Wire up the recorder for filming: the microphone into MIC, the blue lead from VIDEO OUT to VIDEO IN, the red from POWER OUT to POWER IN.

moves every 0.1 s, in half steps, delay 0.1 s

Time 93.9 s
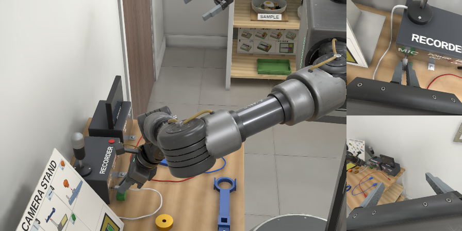C538 R515692646417538460451485586110e625692693 L454760499445583507514500599012e499672438

L481500503e495494508
L478500502
L473500503
L478500502
L482500502
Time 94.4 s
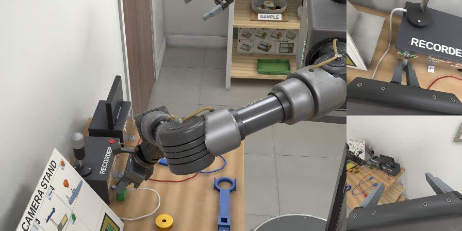C538 R515692646417538460451485586110e625692693 L451760499445583507514500599012e498671439

L482500502
L479500501
L476500503
L473500503
L469500503
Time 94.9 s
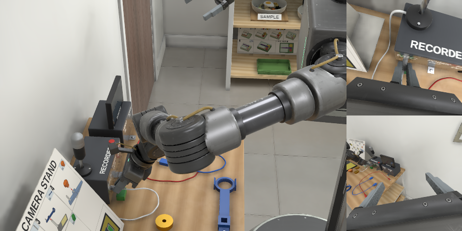C538 R516691646417538460452485586110e625692693 L451760499446584507514501599012e498671440

L496502500501500502500
hold
hold
hold
hold
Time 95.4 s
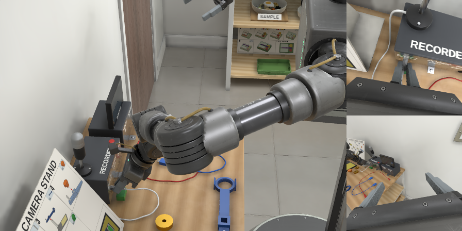C538 R515692646417538460452485586110e625692693 L451760499446584507514500599012e498671439

hold
L498500501500498504500
L503500501
L504500500501500502500
hold
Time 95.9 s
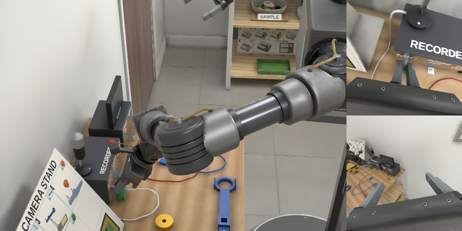C538 R515692646417538460452485586110e625692693 L451760499444583507513501599012e498672439

hold
L504500500500500500531
hold
hold
hold
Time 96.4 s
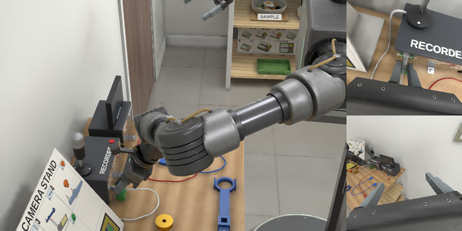C538 R515692646417538460452485586110e625692693 L451760499444583507513500599032e498672439

hold
hold
L502496499
L509480499
L521460499500502500500
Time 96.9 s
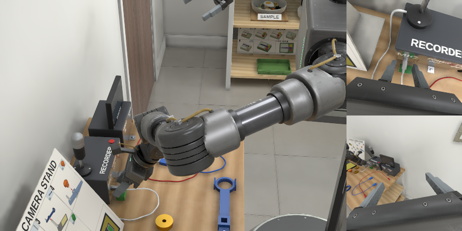C538 R515692646417538460451485586110e625692693 L452758499444583507513500599043e498671438

L535442504500504500500
L553436514500506500500
L569454535500510500500
L580480556499514498500e477482550
L583504568499516498500e470494573
